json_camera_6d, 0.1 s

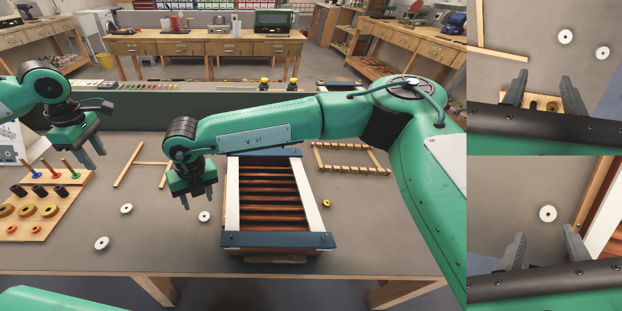R -95 121 523, 0 73 68, 91 -29 30, 53. L -374 8 527, 1 74 67, -1 67 -74, 46. Base. Head 10 42. Camera 541, 0 -74 -67
{"right": {"position": [-0.095, 0.121, 0.523], "rotation": [-0.422, -0.619, 0.663, 0.906, -0.292, 0.305], "gripper": 0.053}, "left": {"position": [-0.374, 0.008, 0.527], "rotation": [1.000, -0.005, -0.013, -0.006, 0.672, -0.740], "gripper": 0.046}, "base": [0.000, 0.000, 0.000], "head": [0.173, 0.734]}

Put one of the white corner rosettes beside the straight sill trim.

{"right": {"position": [-0.094, 0.128, 0.531], "rotation": [-0.422, -0.619, 0.663, 0.907, -0.292, 0.305], "gripper": 0.053}, "left": {"position": [-0.374, 0.008, 0.527], "rotation": [1.000, -0.006, -0.013, -0.005, 0.673, -0.740], "gripper": 0.046}, "base": [0.000, 0.000, 0.000], "head": [0.173, 0.734]}
